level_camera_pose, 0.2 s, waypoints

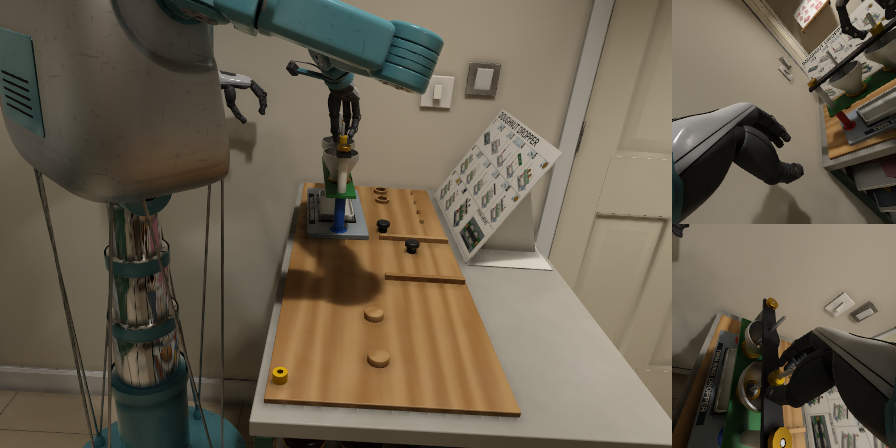R 33 300 1182, 1 100 0, 48 0 88, 34, tips 15 22 125, 21 71 125, 4 72 125. L -204 320 1405, 39 91 16, -85 42 -33, 39, tips 15 -20 125, 21 -73 126, 4 -74 125. Base. Camera 532, 3 41 91, 100 -7 0
R508575546501600500548500588034t500500500i500500500m500500500 L449580601539591516415542467039t500500500i500500500m500500500 B500500500

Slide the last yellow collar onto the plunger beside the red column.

R508568545501600500548500588039t500498500i500503500m500502500 Li500500499
